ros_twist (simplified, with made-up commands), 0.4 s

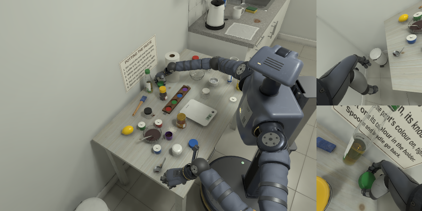R 580 -597 783, 0 0 -100, 85 -53 0, 50, tips 15 14 125, 24 78 125, 6 79 125, -10 40 60, -21 39 54. L 460 279 950, 0 0 -100, -100 9 0, 66, tips 15 -6 125, 24 -88 126, 7 -87 125, -10 -40 66, -21 -40 59. Base. Camera 441 720 1957, 9 -67 -73, -100 -6 -7

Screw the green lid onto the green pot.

right_twist: {linear: {x: -0.018, y: 0.057, z: 0.161}, angular: {x: 0.00, y: 0.00, z: 0.05}}
right_gripper: {position: 0.035}
right_thumb: {thumb_x: 0.000, thumb_y: 0.000, thumb_z: 0.000}
right_index: {index_x: 0.000, index_y: 0.000, index_z: 0.000}
right_middle: {middle_x: 0.000, middle_y: 0.000, middle_z: 0.000}
right_ring: {ring_x: 0.000, ring_y: 0.002, ring_z: -0.007}
right_little: {little_x: -0.001, little_y: 0.003, little_z: -0.005}
left_twist: {linear: {x: 0.000, y: 0.000, z: 0.000}, angular: {x: 0.00, y: 0.00, z: 0.00}}
left_gripper: {position: 0.066}
left_thumb: {thumb_x: 0.000, thumb_y: 0.000, thumb_z: 0.000}
left_index: {index_x: 0.000, index_y: 0.000, index_z: 0.000}
left_middle: {middle_x: 0.000, middle_y: 0.000, middle_z: 0.000}
left_ring: {ring_x: 0.000, ring_y: 0.000, ring_z: 0.000}
left_little: {little_x: 0.000, little_y: 0.000, little_z: 0.000}
cmd_vel: {linear: {x: 0.000, y: 0.000}, angular: {z: 0.000}}
